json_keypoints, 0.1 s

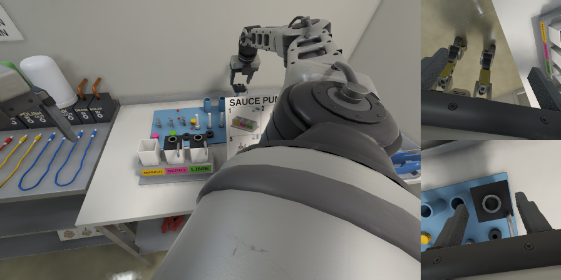R 326 -781 163, 19 -25 -95, -80 -60 0, 65. L 396 -78 335, 0 0 -100, 0 -100 0, 110. Base. Head -61 46. Camera 80 -70 541, 34 -61 -72, -87 -49 0
{"right": {"points": [303.9, -751.4, 277.3, 360.5, -755.4, 163.3, 292.4, -806.8, 163.1]}, "left": {"points": [396.0, -77.9, 454.6, 396.2, -143.0, 334.6, 396.0, -13.0, 334.5]}, "base": [0.0, 0.0, 0.000], "head": [-1.057, 0.798]}

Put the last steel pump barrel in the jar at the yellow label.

{"right": {"points": [303.8, -751.6, 260.0, 360.5, -755.7, 146.0, 292.4, -807.0, 145.9]}, "left": {"points": [396.0, -77.8, 454.6, 396.2, -142.9, 334.6, 396.0, -12.9, 334.6]}, "base": [0.1, 0.0, 0.000]}
